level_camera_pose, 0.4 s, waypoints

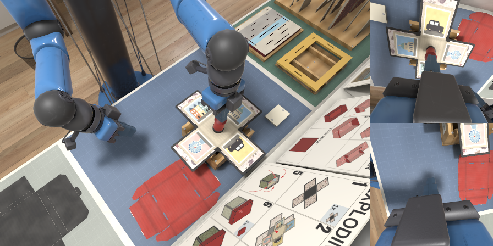R -162 604 277, 47 86 17, 64 -21 -73, 0. L 92 552 298, 7 99 -8, -76 0 -65, 0. Base. Camera 694, -1 89 45, 100 1 0
R459651319547586517564479427000 L523638325507599492424500435000 B500500500

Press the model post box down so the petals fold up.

R459651319547586517564479426000 L523639324
